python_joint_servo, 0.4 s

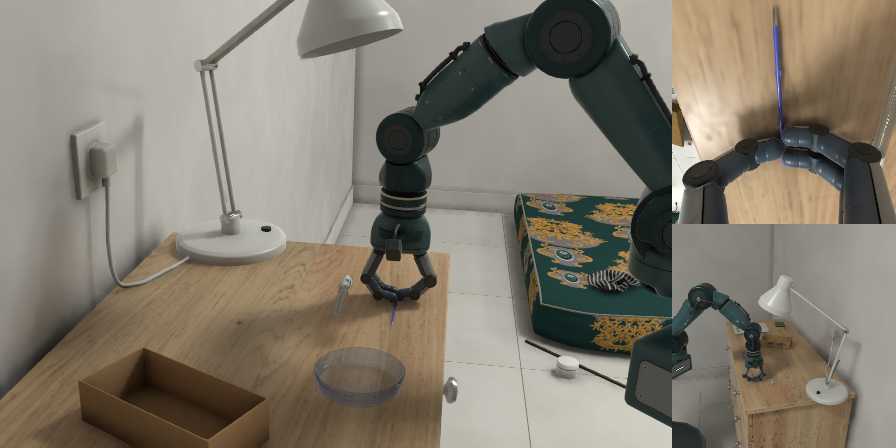R joints -34 7 28 106 1 44 -18, 469 237 -2, 1 2 -100, 70 71 2, 0, tips 0 -7 107, 10 5 108, -10 5 108. Torso joints 472. Camera -256 875 450, 76 -56 -34, -59 -81 2
arm.servo_j([-0.597, 0.114, 0.495, 1.852, 0.016, 0.773, -0.321])
arm.gripper.move(0.000)
arm.move_thumb(0.000, -0.007, 0.107)
arm.move_index(0.010, 0.005, 0.108)
arm.move_middle(-0.010, 0.005, 0.108)
torso.move(0.472)

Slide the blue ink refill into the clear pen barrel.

arm.servo_j([-0.559, 0.114, 0.510, 1.749, 0.014, 0.845, -0.355])
arm.move_thumb(0.000, -0.001, 0.103)
arm.move_index(0.010, 0.000, 0.105)
arm.move_middle(-0.010, 0.000, 0.105)
